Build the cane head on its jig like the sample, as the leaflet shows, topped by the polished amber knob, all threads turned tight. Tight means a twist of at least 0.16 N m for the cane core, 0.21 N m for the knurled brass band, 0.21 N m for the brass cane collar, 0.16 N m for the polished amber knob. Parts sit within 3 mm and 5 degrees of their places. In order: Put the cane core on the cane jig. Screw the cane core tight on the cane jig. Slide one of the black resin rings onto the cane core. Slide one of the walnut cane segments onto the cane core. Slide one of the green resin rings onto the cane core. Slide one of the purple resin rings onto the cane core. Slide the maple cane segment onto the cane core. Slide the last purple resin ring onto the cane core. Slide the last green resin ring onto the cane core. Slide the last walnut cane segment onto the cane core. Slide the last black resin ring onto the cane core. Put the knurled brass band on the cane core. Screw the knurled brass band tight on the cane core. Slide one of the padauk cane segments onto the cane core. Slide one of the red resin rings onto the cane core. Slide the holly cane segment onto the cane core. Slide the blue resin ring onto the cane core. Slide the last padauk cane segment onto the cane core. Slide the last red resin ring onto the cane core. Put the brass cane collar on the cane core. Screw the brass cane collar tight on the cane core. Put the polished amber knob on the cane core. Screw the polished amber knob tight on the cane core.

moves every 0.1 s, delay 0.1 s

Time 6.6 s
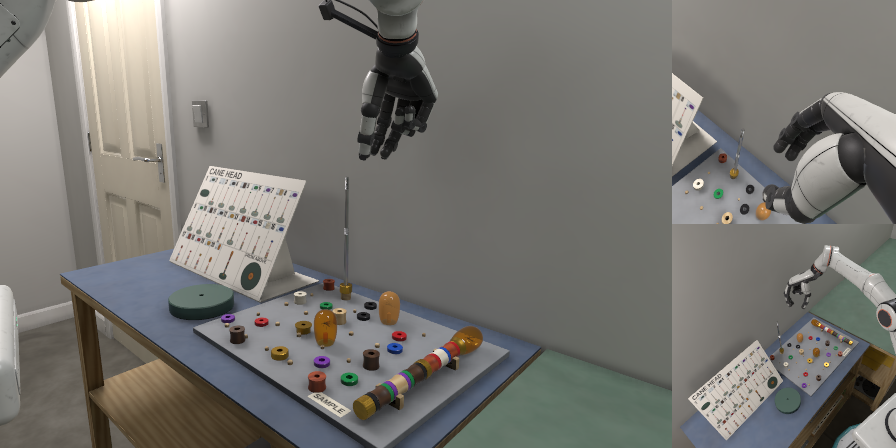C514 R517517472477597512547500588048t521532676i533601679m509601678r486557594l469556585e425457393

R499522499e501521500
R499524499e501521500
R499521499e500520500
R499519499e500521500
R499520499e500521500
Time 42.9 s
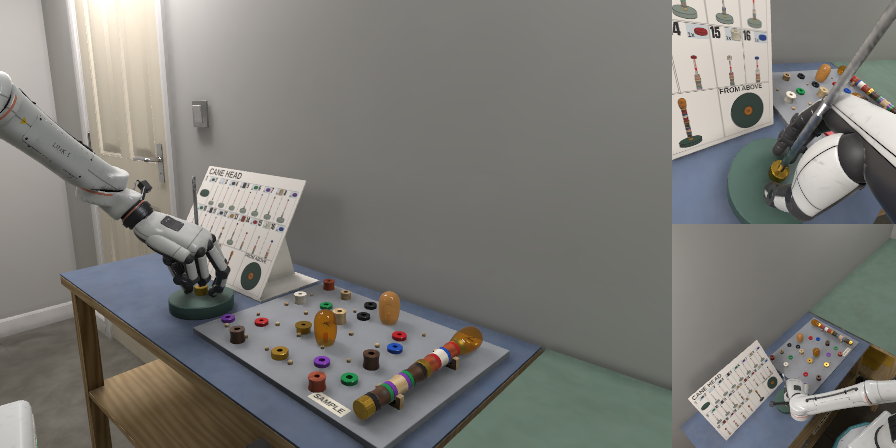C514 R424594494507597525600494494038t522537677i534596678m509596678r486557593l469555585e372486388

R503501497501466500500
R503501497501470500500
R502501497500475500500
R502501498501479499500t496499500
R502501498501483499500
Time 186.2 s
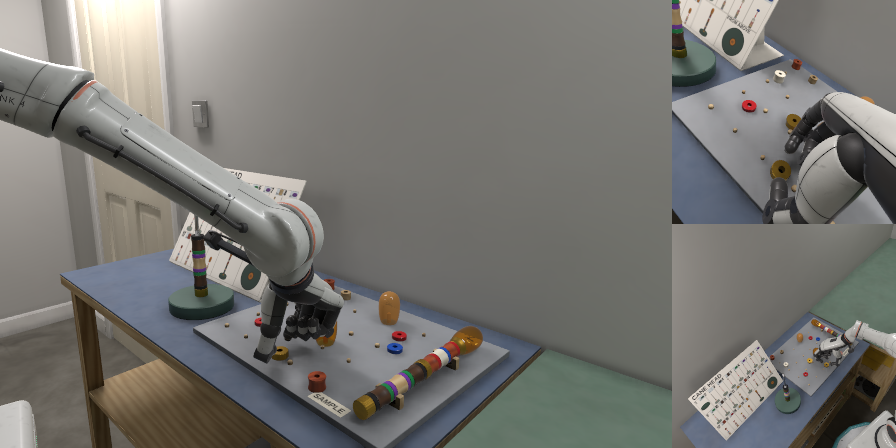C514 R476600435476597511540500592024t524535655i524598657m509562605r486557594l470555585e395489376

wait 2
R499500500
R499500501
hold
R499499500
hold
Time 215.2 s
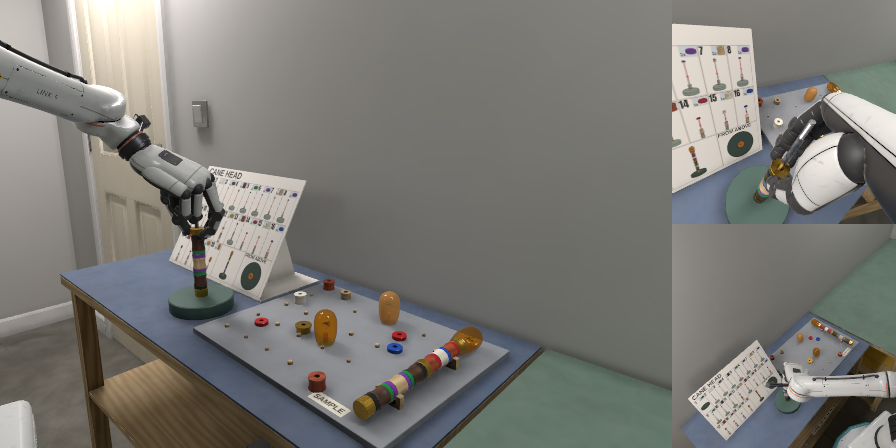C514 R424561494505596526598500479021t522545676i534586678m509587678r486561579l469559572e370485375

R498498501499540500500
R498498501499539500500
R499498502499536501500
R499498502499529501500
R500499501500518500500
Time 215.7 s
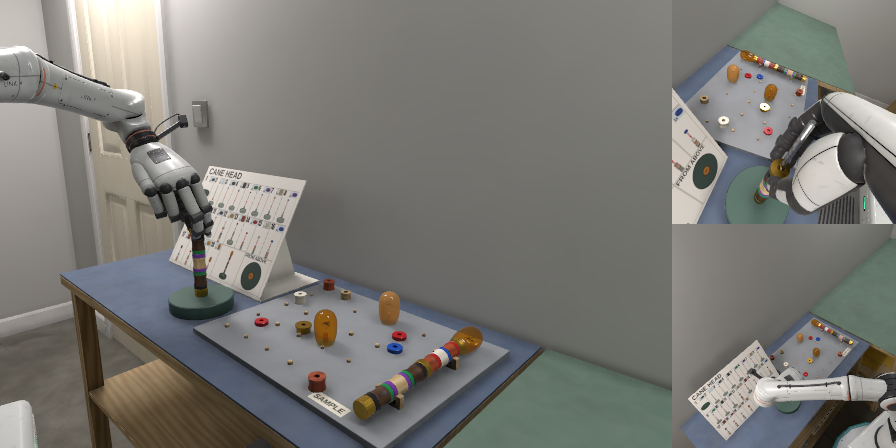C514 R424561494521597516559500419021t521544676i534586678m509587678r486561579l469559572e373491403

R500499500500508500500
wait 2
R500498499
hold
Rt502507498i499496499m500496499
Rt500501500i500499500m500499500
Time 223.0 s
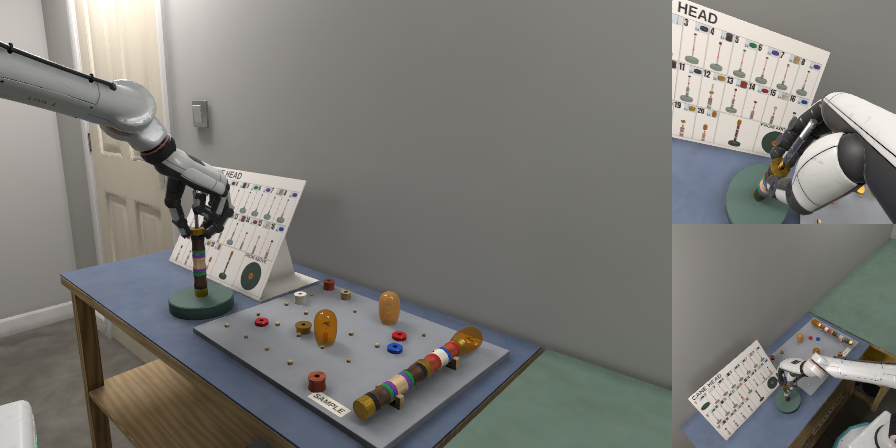C514 R424561494486596522586501550021t522545676i534587678m509588678r486560579l469559572e367485364

R497499498499529499500
R498499498499534499500
R498499499499537499500
R497498500499539500500
R497498500499540500500
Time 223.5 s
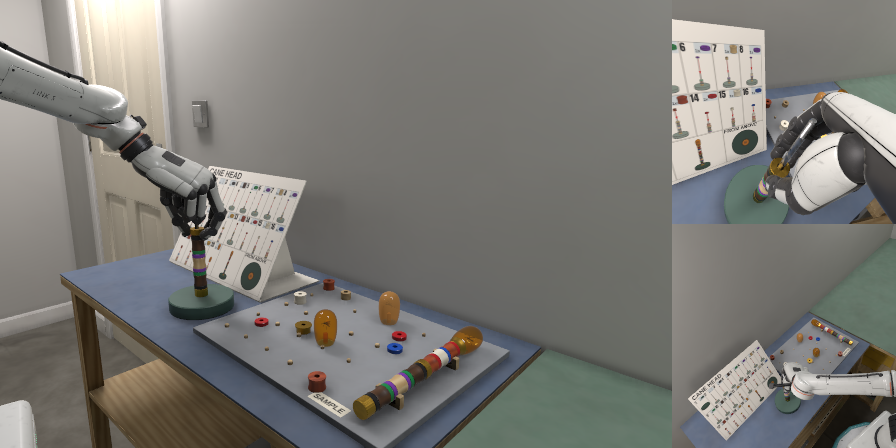C514 R424561494503596526599500490021t523544676i534587678m509587678r485561579l469559572e370485372

R498498501499540500500t499512496
R498498501499541500500
R498498501499539500500
R498498502499534500500
R499498501500526500500
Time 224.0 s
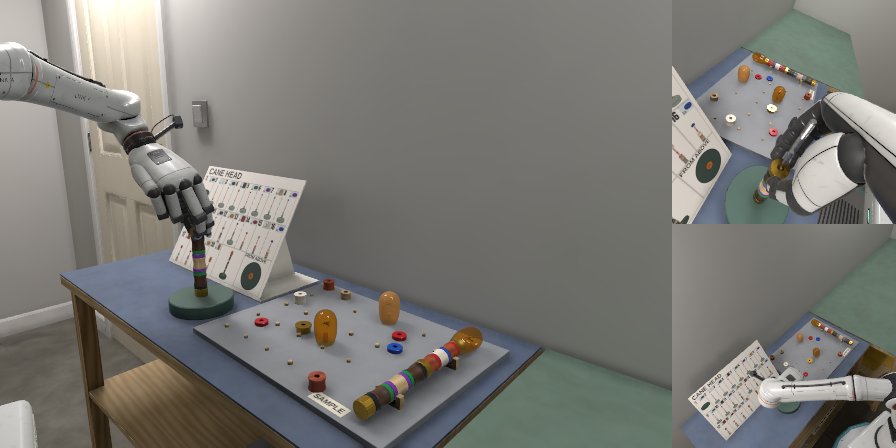C514 R424562494520597517566500425021t522544676i533586678m509587678r485561579l469559572e373490400

R499498500500516500500
hold
Ri499493498m500494498
Rt501511497m500495498
Rt501508499i499495499m500496499
Rt500503499i500498499m500498499
Rt500499500i499500500m500500499
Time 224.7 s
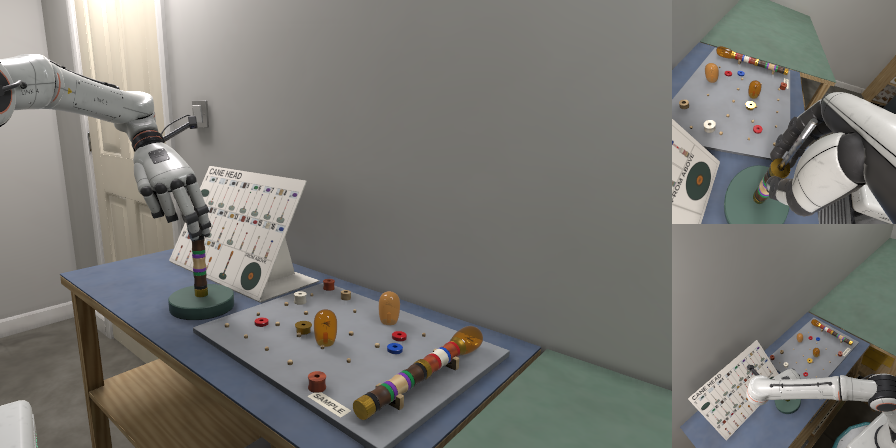C514 R424561494523597513550500413022t521543676i534586678m509587678r485561579l469559572e375494410

R500498499500499500500i500501500m500501500
R500498499500498500500t500498500i500501500m500501500
R500498499500496500500t500498500i500502500m500502500
R499499498500494500500t500496500i500504500m500504500
R500499498500488500500t500495500i500508499m500508499r500498506l501498505
R501499497500481500500m500507500r500498505l500498504
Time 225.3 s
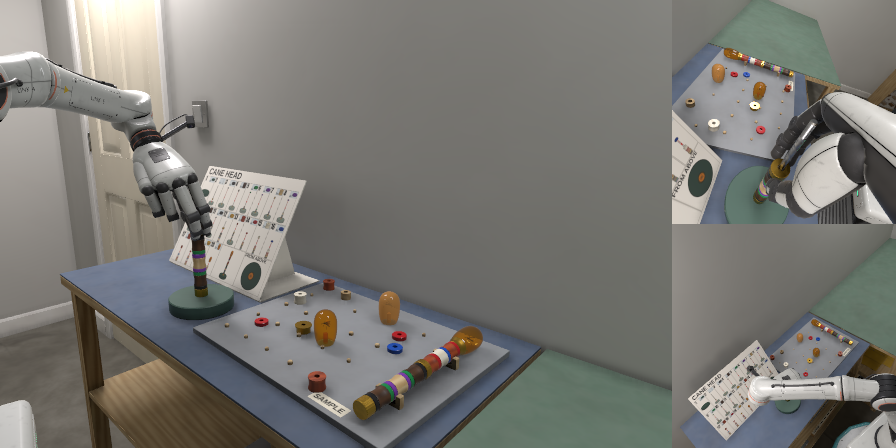C514 R424561494522597514555499416029t521540676i534590678m509591678r485561579l469559572e374493408

R501499496501472500500i500505500m500504500r501497510l500497508
R501499496501465501500l500499504
R501498496500462501500r500500505
R502499496500460500500r500500503l501500502
R502499497501460500500r499500503l501500502
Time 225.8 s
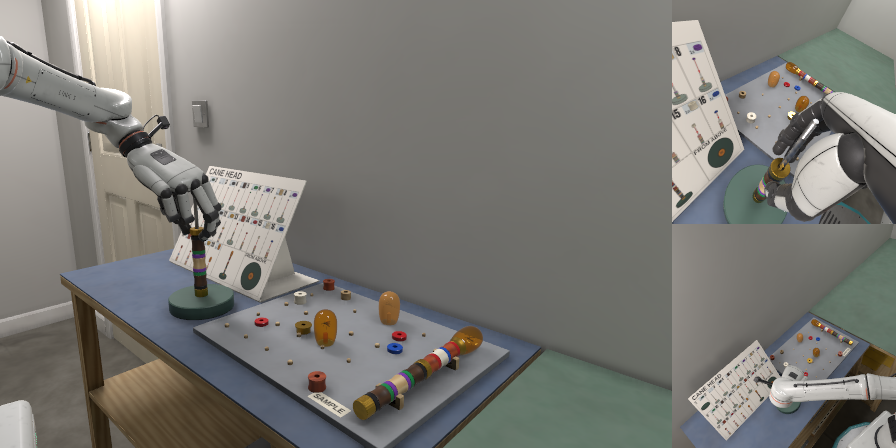C514 R424561494510597522591500458039t521536676i534597678m509597678r486557590l469556580e372486387

R502499497501460501500l501500502
R502498497501463501500r500500502l500500503
R503498497502466500500
R503499498502470500500
R502499499501473500500l501500501
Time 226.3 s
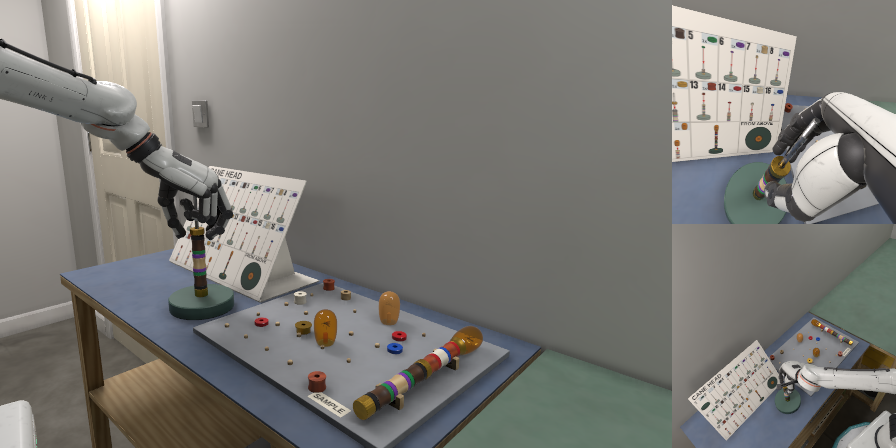C514 R424562494492597523595501530040t521536676i534597678m509597678r486557594l469556584e368485366

R502498499501476500500
R503498499502479501500
R503498499502480501500
R502499499501480500500
R502499500501481500500
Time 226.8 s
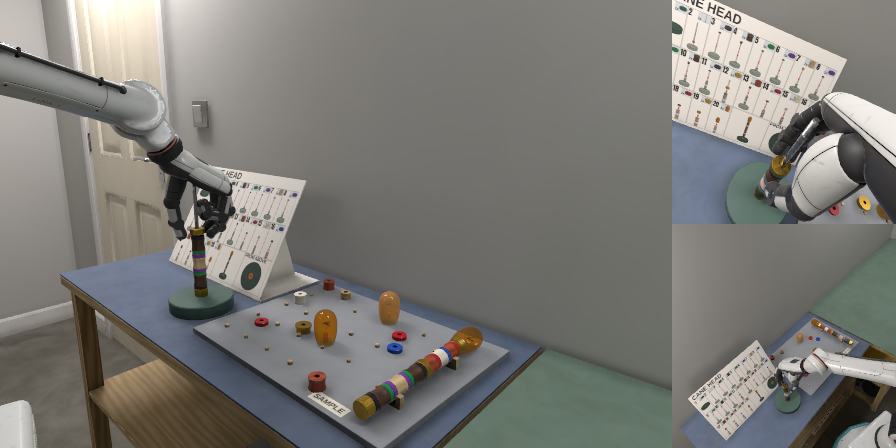C514 R424561493482597518572501569040t521536676i534597678m509597678r486557594l470556584e367485365

R502500500501479501500
R502499500501478502500
R502499501501476501500
R501499501501473501500
R501499501500470502500
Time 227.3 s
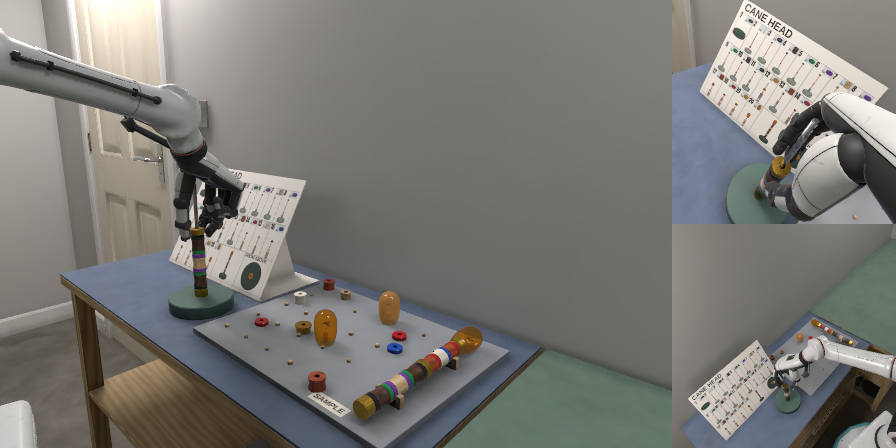C514 R425561494477597509538500593040t521536676i534597678m509597678r486557594l470556584e371485373

R502499501500468502500
R502499502500464502500
R501499502500460502500
R500499502500459502500
R500499502500460502500
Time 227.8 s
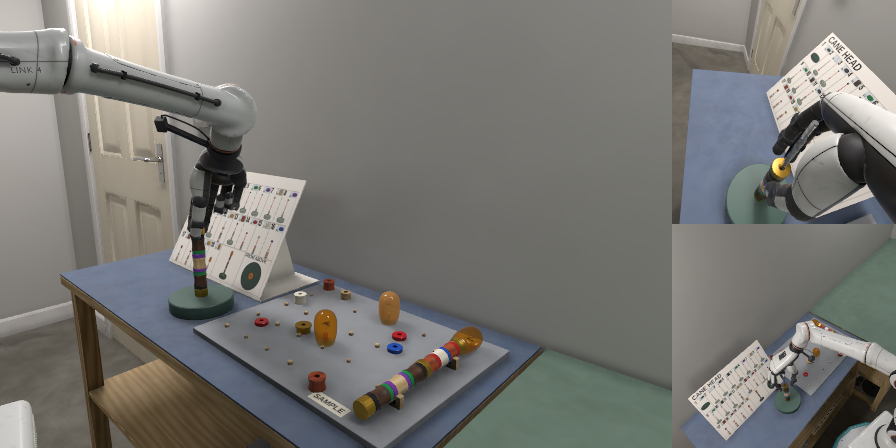C514 R425561494477597493473501596040t521536676i534597678m509597678r486557594l470556584e387489390

R499499502499460502500
R499500502498465502500
R499500501498473502500
R499499500498483502500
R499499499499492501500
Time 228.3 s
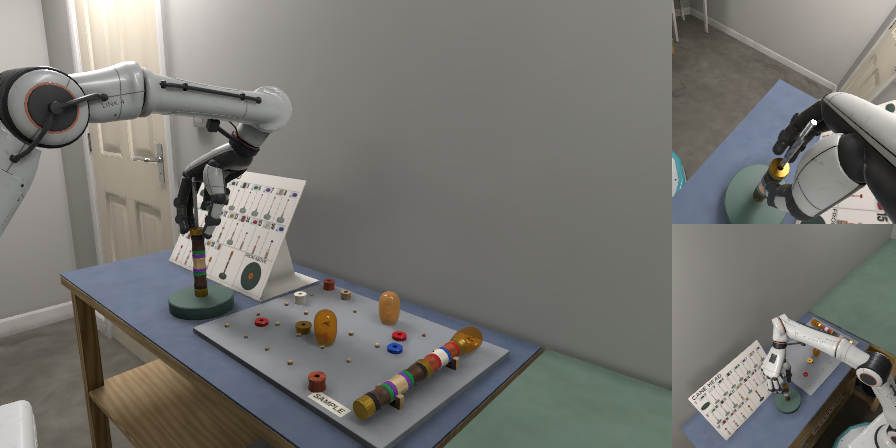C514 R425561495486597480418500558040t521536676i534597678m509597678r486557594l470556584e401501411

R499500499499498501500
hold
hold
R501499498499501500500t500504500i500494500m500495500
hold
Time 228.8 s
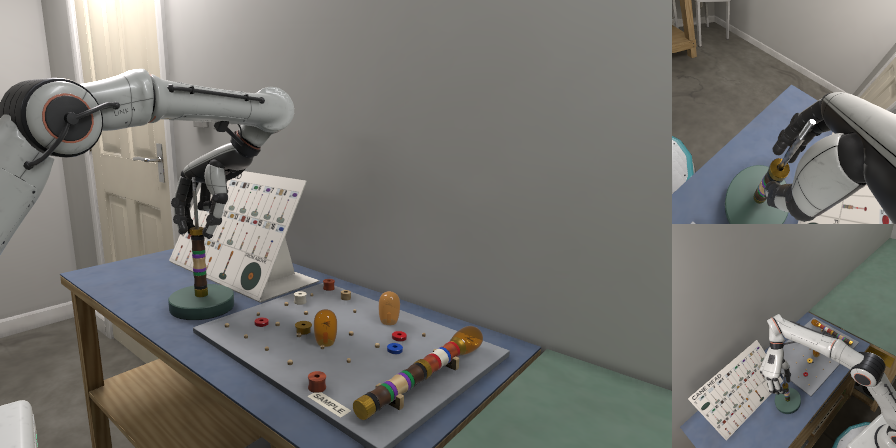C514 R425561495487597478414500552040t521536676i534597678m509597678r486557594l470556584e402503414

R500500498500501500500i500494500m500495500
R500500498500501500500t500503501i500494500m500495500
R500499498500502500500i500494500m500495500
R500499499500504500500t500503500i500497500m500495500
R500499498500510500500t500506500i500500499m500501500
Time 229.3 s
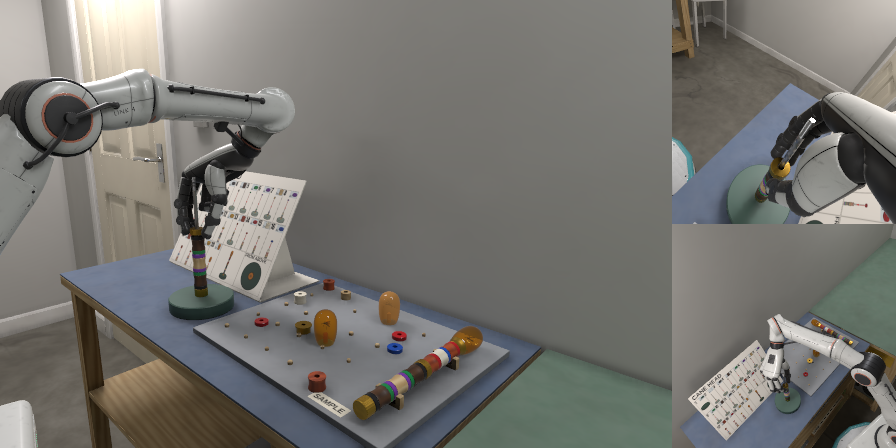C514 R425561495486596477416500554027t521541677i534589679m509590678r486557594l470556584e402503413

R501499497501517499500
R501499496501528499500t501504499i499495499m499497499
R501499496501536499500t501507497i499491498m499492497r500500497l500500497
R500498495501540499500t502512496i498489498m499489497r500500496l501500496
R500499495501542499500t502513496m500491497r500500496
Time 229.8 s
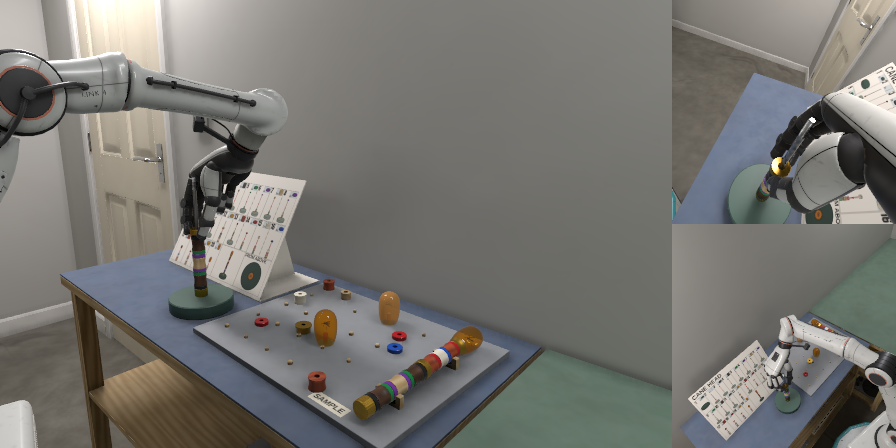C514 R425562494478596484445501583022t521545676i534587678m509589678r486557593l470556584e395494401

R500499494501542498500r500500496l501501496
R500499494501541497500r500500496
R499499495501538497500r500500496l501501497
R499499495501533498500r500501496l500501497
R498499495501530498500
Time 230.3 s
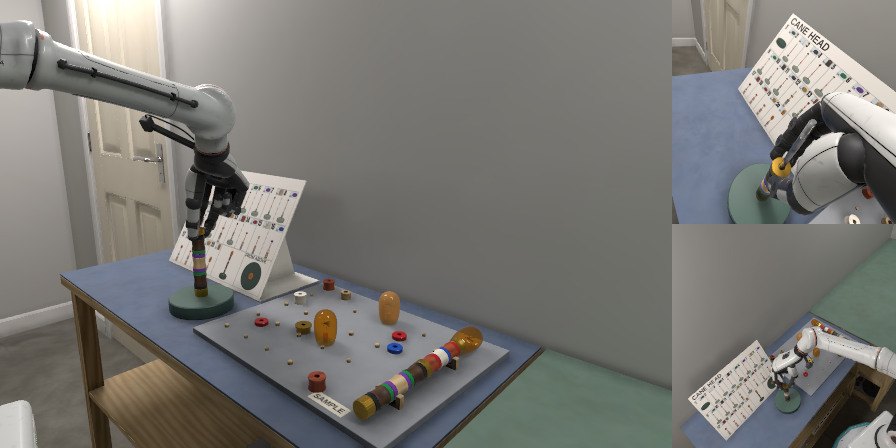C514 R425561494473596503517502599020t520545676i534586678m509588678r486557587l470557578e377485379

R498499495500527498500r499501496l500501497
R498499496500524498500
R499500496499522498500r499501497l500501497
R498500496499521499500
R498500497499520499500r500502498
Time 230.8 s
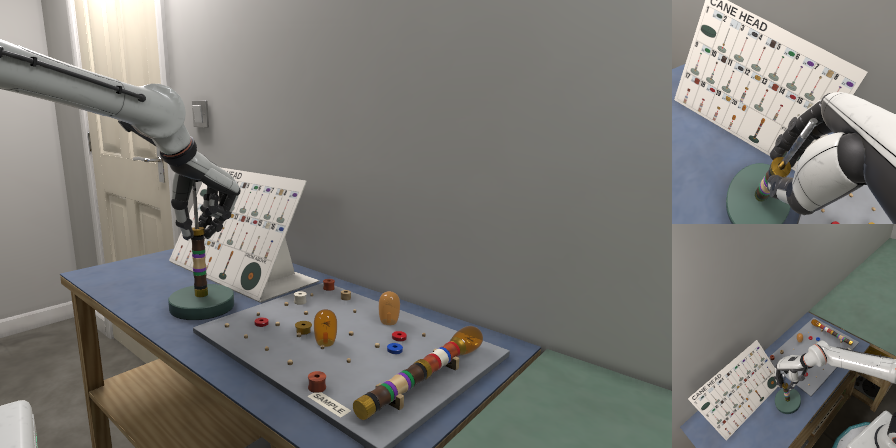C514 R425561494479596516563501578020t521546676i534587679m509588678r486558582l470558574e367485367

R498500496499520499500
R498499496499521499500
R498500497499523499500i498490497r499502499l500501500
R498500497499525499500
R498499497499529499500
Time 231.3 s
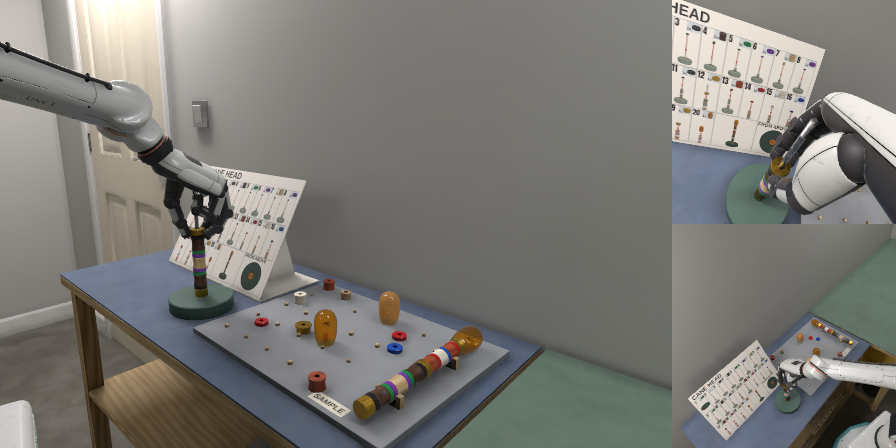C514 R424561494488596523589500546020t521546676i534587679m509588678r486560580l469559572e367485364

R498499498499533499500
R497499498499537500500
R497498499499540500500
R498498500498540500500
R498498500498539500500
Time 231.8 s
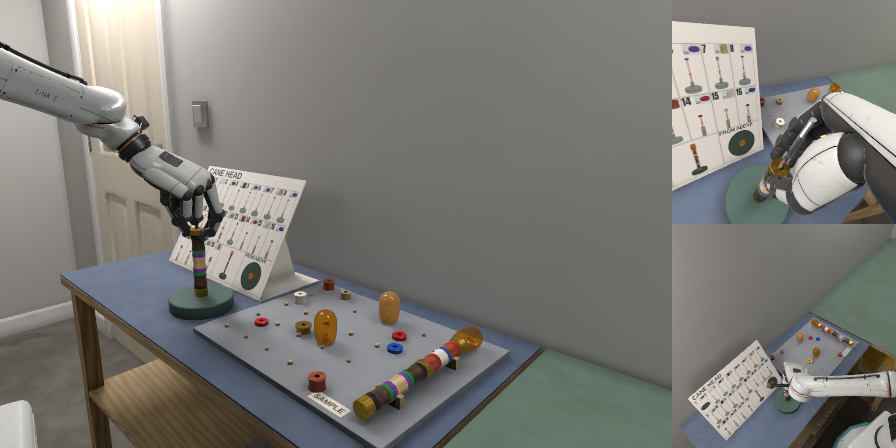C514 R424562494505596526598500482021t522545676i534586679m509587678r485561580l469560572e371485377

R498498501499539500500
R498498501499539500500
R498499501499534501500
R499498501500526501500
R499498500500515501500
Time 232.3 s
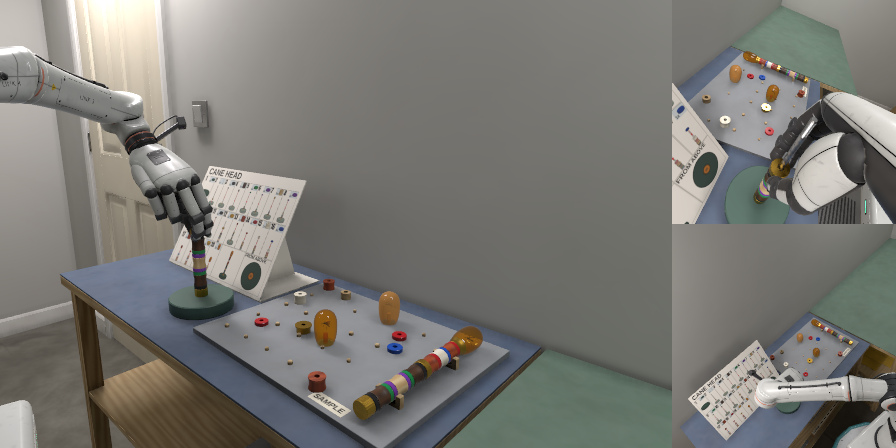C514 R424562494521596516561499421020t521544676i534586678m509587678r485561580l469560572e374492405

hold
hold
R499498499500500500500
Rt502511498i499494498m500495498
R499498499500499500500t501504499i500498499m500498499
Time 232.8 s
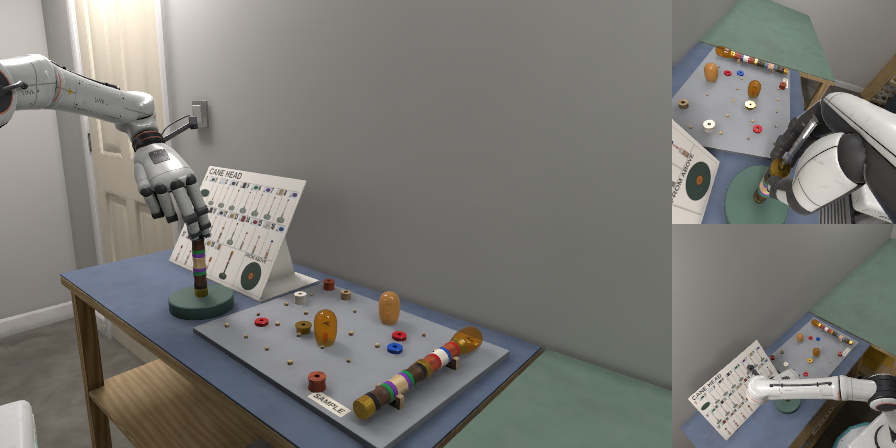C514 R424562494523597512549500413020t521544676i534586678m509587678r485561580l469560572e375494410

Rt500499500i500501500m500501500
R500498498500498500500m500501500
R500498498500497500500t500498500i499501500m500501500
R500499498500496500500t500498500i500502500m500502500
R500499498500493501500t500495500i500506500m500506500r500499501l500499501
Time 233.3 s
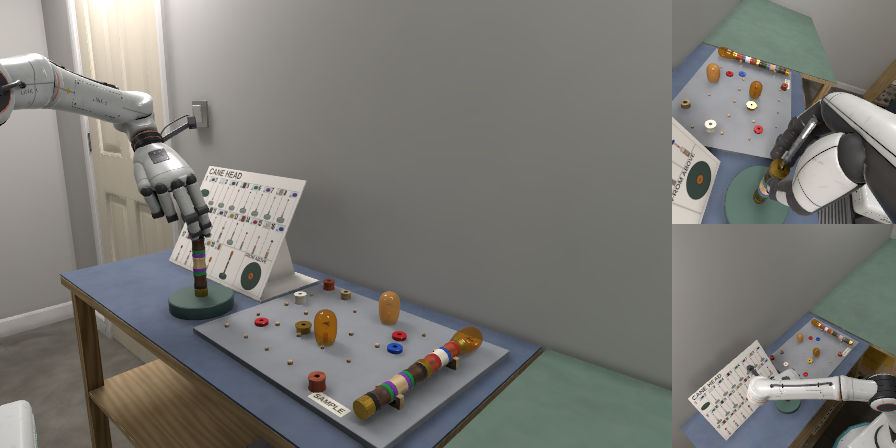C514 R424562494522597513551499414024t521543676i534588679m509589678r485561580l469560572e375494410

R500499498500486501500t500493500i500510499m500508500r501497504l501497504
R500499497500479500500t501495500i500507499r500498505l502495506
R501499496501471500500r500498509l501498505
R502499496501464500500l500499503
R502498496500460500500r500499503l500500502
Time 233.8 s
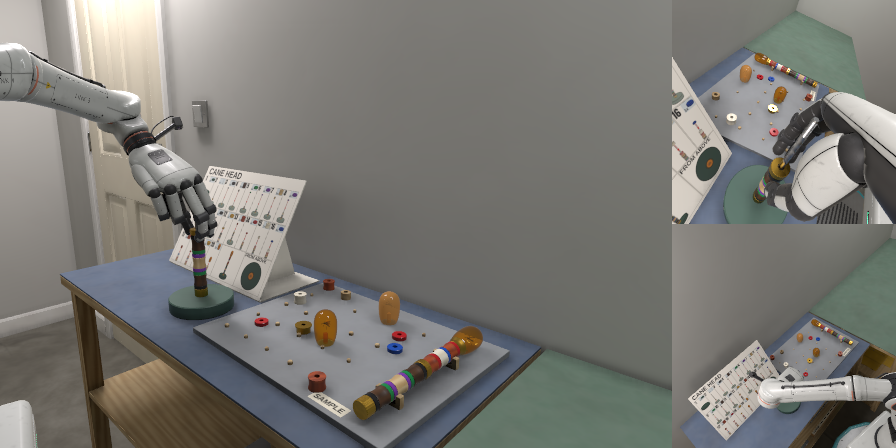C514 R424562494517597519576500435040t521536676i534597678m509597678r486558586l470556578e373489397

R502498496500460501500r500500503l501500502
R502499496501460501500r500500503l501500502
R502499497502460500500l501500502
R502499498501463500500r500500503l500500502
R502499498501467501500l500500503
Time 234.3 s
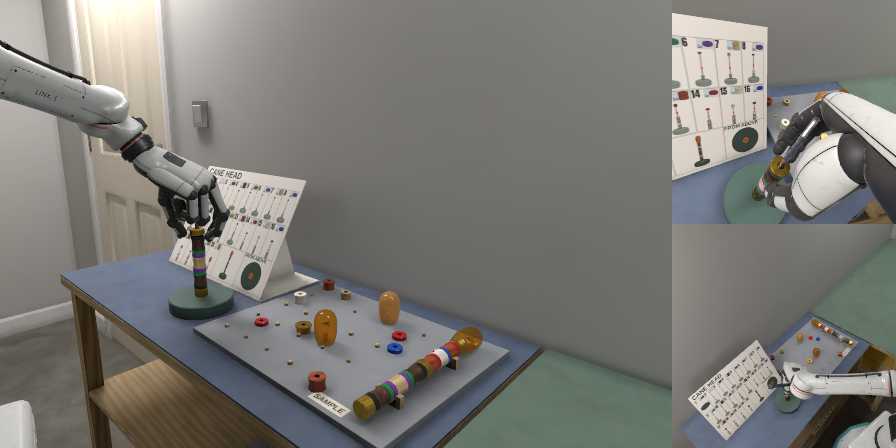C514 R424562494498597524600500507040t521536676i534597678m509597678r486558592l470556581e370485371

R503499498501470501500
R503498498502474500500l501500502
R503498499502477500500
R503498499502480500500
R502498499501480501500
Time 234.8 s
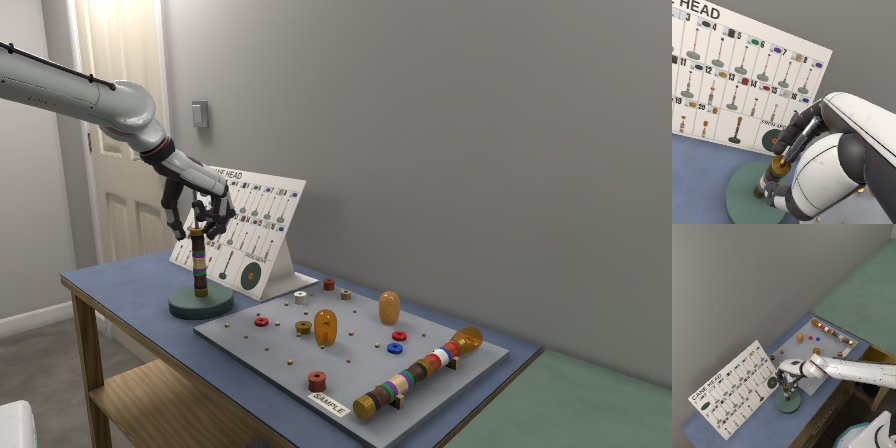C514 R424562493485597519581501558040t521536676i534597678m509597678r486558594l470556584e367485365

R502499499501480501500
R502499500501480501500
R502499500501480501500
R502499500501478501500
R502499501501475501500
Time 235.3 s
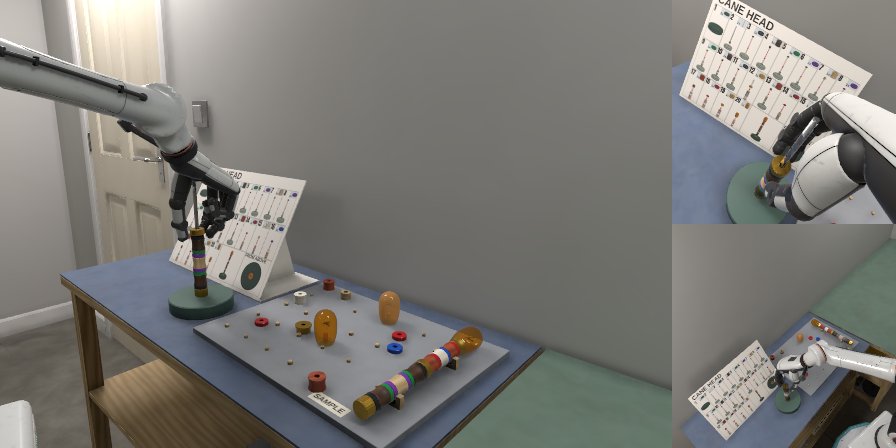C514 R424561493478597512553501585040t521536676i534597678m509597678r486558594l470556584e369485369

R502499501501472501500
R502499501501470501500
R501499502501467502500
R501499502500463502500
R501500502500460502500
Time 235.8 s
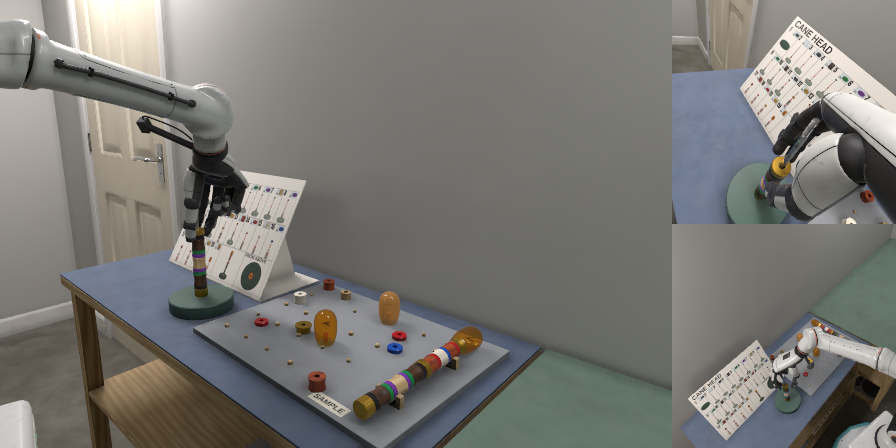C514 R425561494475597500501500600040t521536676i534597678m509597678r486558594l470556584e379486382

R501500502500459502500
R500499502499459502500
R499499502499460502500
R499500502499466502500
R499500502498475502500
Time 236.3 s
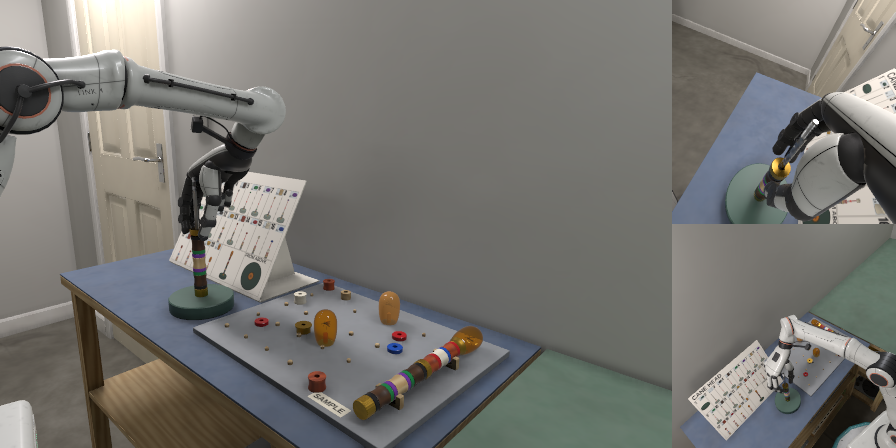C514 R425561494483597483430500572040t521536676i534597678m509597678r486558594l470556584e397496405

R499499500498484502500
hold
hold
hold
hold
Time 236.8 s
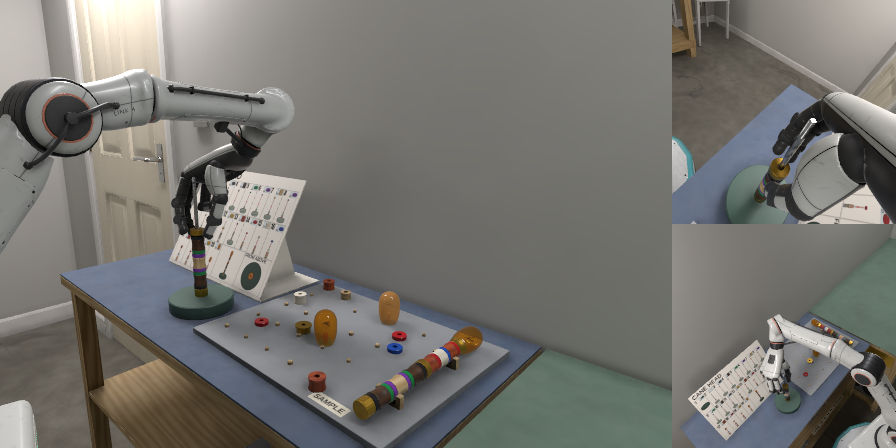C514 R425561495486597478414500552040t521536676i534597678m509597678r486558594l470556584e402503413

hold
Rt500503500i500498500m500496499
R500499498t500504500i500496500m500494499
R500499498500501500500t500504500m500495500
Rt500504500i500496500m500496500
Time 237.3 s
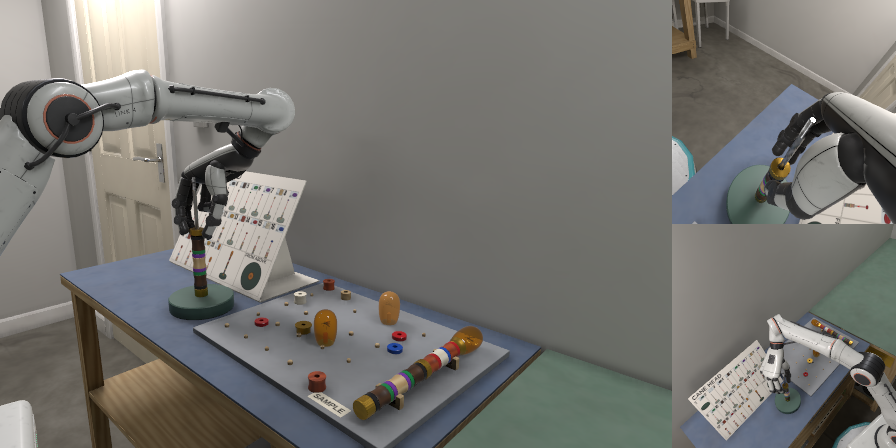C514 R425562494486596477415500552033t522539676i534594678m509593677r486558594l470556584e402503414

R500499499500502500500t500503500i500496500m500496500
R500499499500505499500t500503500i500496500m500495500
R500499498501510499500t500503500i500496500m500495500
R500498497501517500500t500504500i500496500m500501500
R501499496501527500500t499500500i500496500
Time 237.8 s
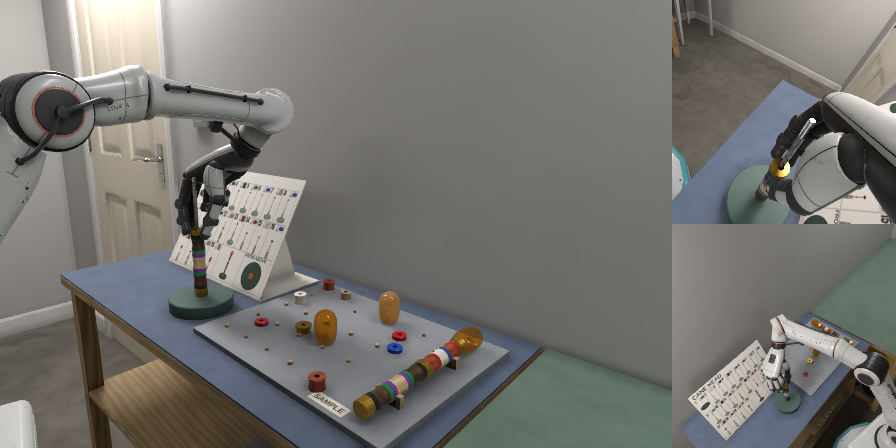C514 R425562495484596479422501562024t522543676i534589678m509589678r486558594l470556584e401501411

R501499495501536499500t500502500i499500500m500497499
R501499495501541499500t501508498i499498499m500492498r500500496l500500497
R501499495501542498500t501513496i498495498m499490497l501500496
R500499495501541498500t502513496i499494498r500500496l501501496
R499499495501540498500t501513497i499493498m499490497r500500496l501501496
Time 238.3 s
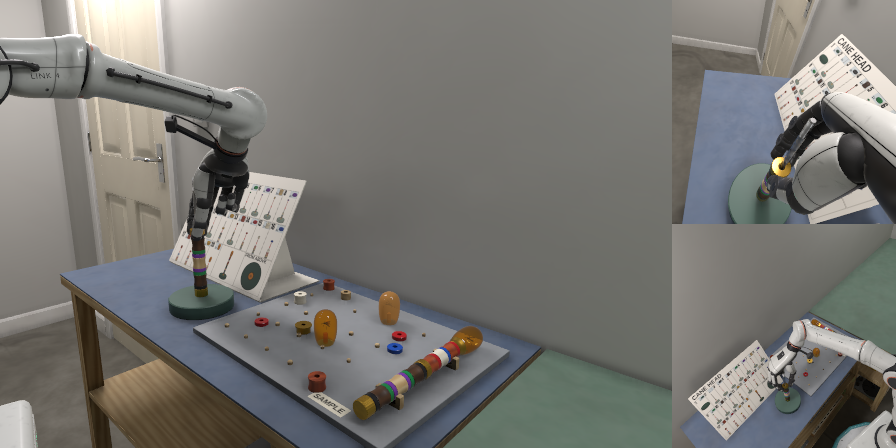C514 R425562494473596493481502598021t521546676i533587678m509588678r486557591l470556581e388489392

R499499495501537497500r500500496
R499499495501533497500t501512497m500491497r500501496l501501497
R498499496501529498500r500501496l500501497
R498499496500526498500
R499499496500525498500r500501496l500501497
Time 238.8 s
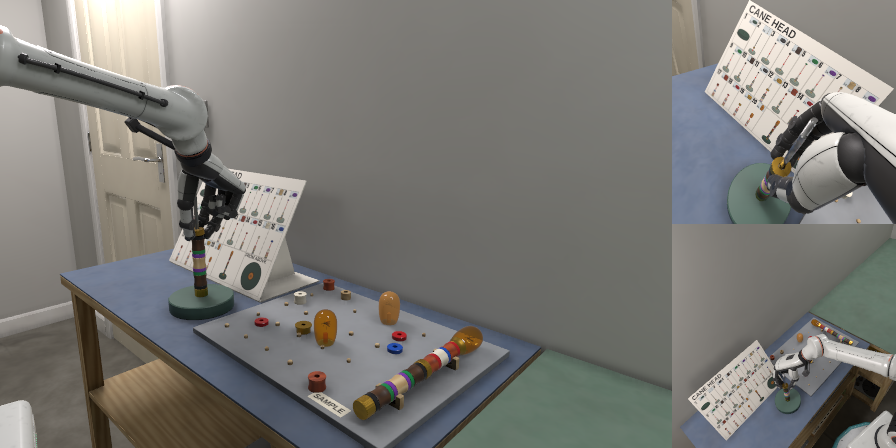C514 R425562494475596511544501590020t521546676i534588678m509588679r486558585l470558576e371485373

R499500497500522498500
R499499497500520499500r500501497l500501497
R499499497499520499500r499501497l500501498
R498500497499521499500
R498499497499521499500t500512497r499502499
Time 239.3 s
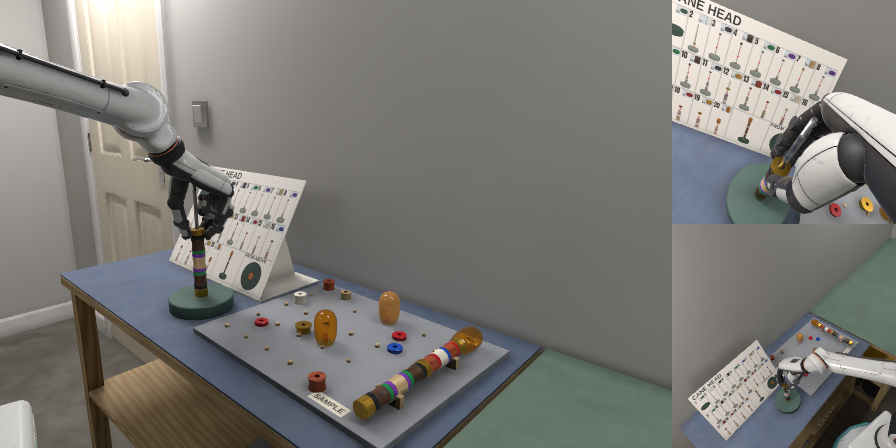C514 R424562494482596520577501564020t522546676i534588678m509588679r486559580l469559572e367485365

R498499497499523499500
R498500498499525499500
R498499498499529499500
R498499498499533499500
R498499499499536499500
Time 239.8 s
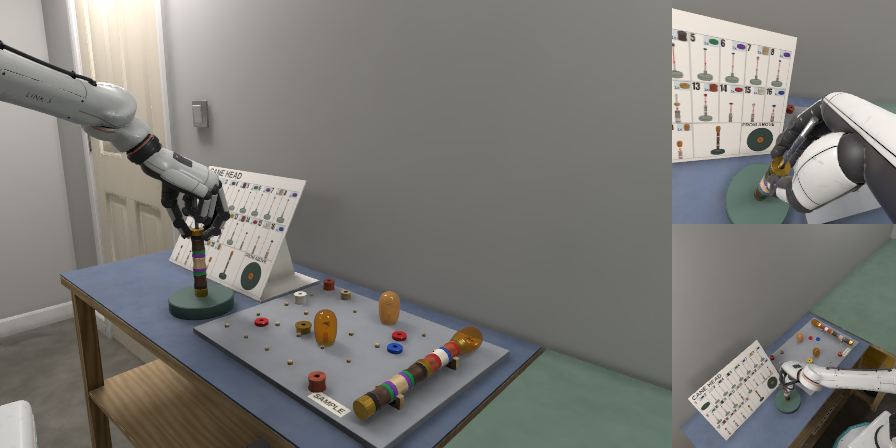C514 R424562494494596526598501520020t522546676i534588678m509588679r485561580l469559572e368485366

R498498499499539499500t499512496m500491496r500501499
R498498500499540499500
R498498500499540500500
R498498501499540500500
R499498501499539500500
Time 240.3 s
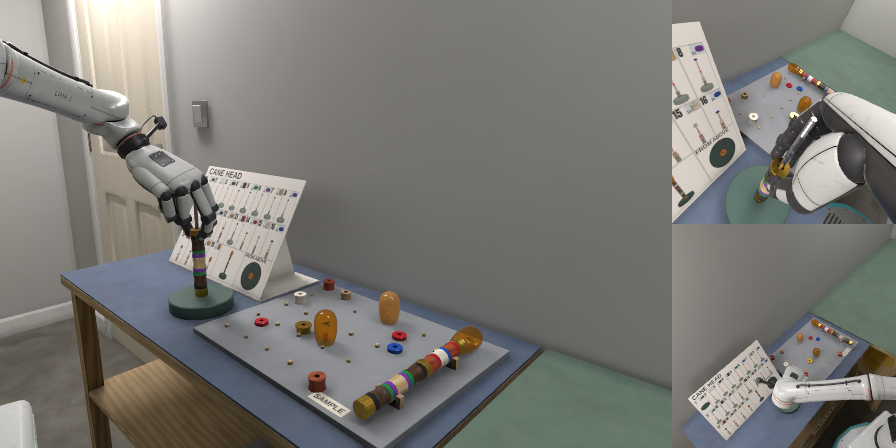C514 R424562494514596523584500446021t521545676i534587678m509587678r486561579l469559572e372487388

R499499501499534501500
R499499501499526501500
R499498500499515501500
hold
Ri499495499
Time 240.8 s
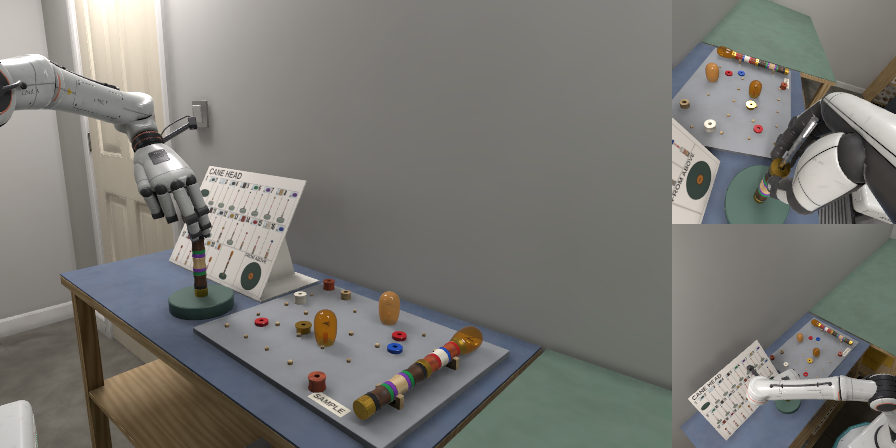C514 R424562494523597512549500413021t520545676i534587678m509587678r486561579l469559572e375494410

Rt501512497
R500498499500500500500m499492497
Rt500505499i500498499m500496499
Rt500499500i500500499m501500500
R500498498500499500500i500501500m500501500
R500499498500498500500t500498500i500502500m500502500
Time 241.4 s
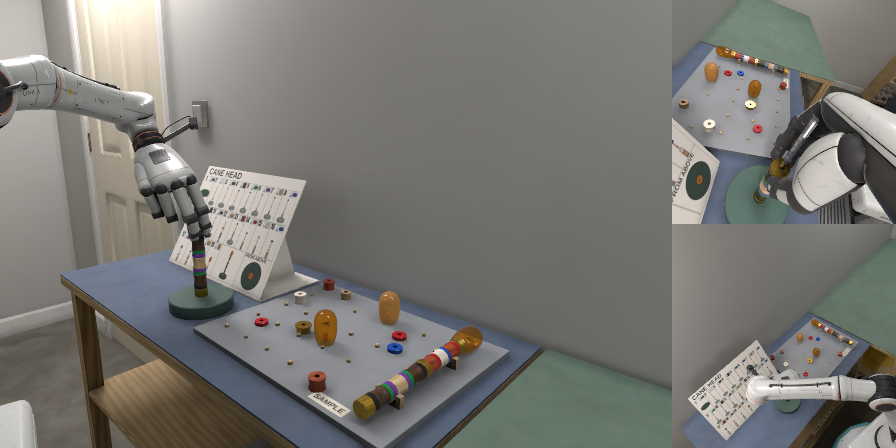C514 R424562494522597512550499413022t520544676i534587678m509588679r486561579l469559572e375494411

R500499499501496500500i500503500m500502499
R499499498501494500500t500497500i500504500m500504500
R500499497500488500500t501494500i500507500m500509499r500497504l501498505
R501499497500480500500m500507499r500498505l500498505
R501499497500472500500r500497510l501497508
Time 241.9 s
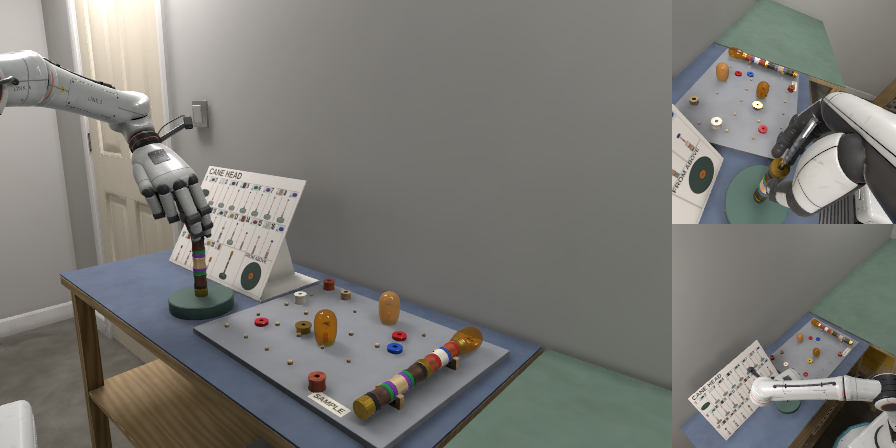C514 R424562494521597515559500420032t520540677i534592678m509593678r486561580l469559573e374492406

R501498496500465500500i500502500m499500500r500500506l500499505
R501498496500461501500m500499500r500500505l500500504
R502499496501460501500r500500503l501500502
R502499496501460500500r500500503l501500502
R502498497501461500500l501500502
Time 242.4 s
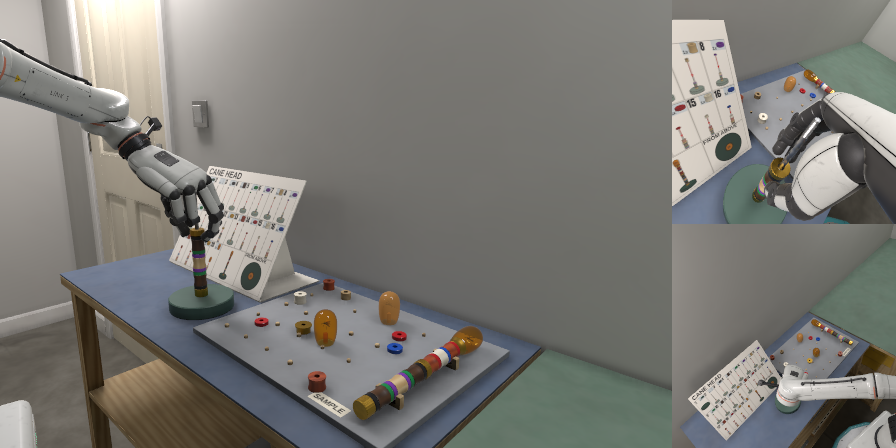C514 R424562494506597524596500473039t521537676i534597678m509597677r486558590l469556581e371485382

R502498497501463501500r500499502l500500502
R502499497501466501500
R502499498502470500500l501499501
R503498499502473500500r500500501
R503498499502476500500
